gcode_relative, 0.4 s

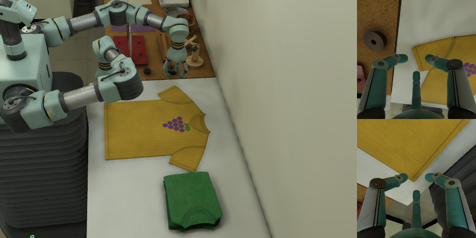R 329 72 896, 0 -1 -100, -99 -13 0, 43, tips 0 -30 146, 25 15 147, -25 15 147. L 637 199 891, 0 -1 -100, 71 -71 1, 43, tips 0 30 147, 26 -15 147, -26 -15 147. Base. Camera 367 -1169 1995, 15 69 -71, 99 -15 6

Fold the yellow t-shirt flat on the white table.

T1 G91 G1 X-3.9 Y30.4 Z-12.1 A-0.3 B-0.1 C5.6 S43.1
T2 G91 G1 X0.0 Y0.0 Z0.0 A0.0 B0.0 C0.0 S43.5
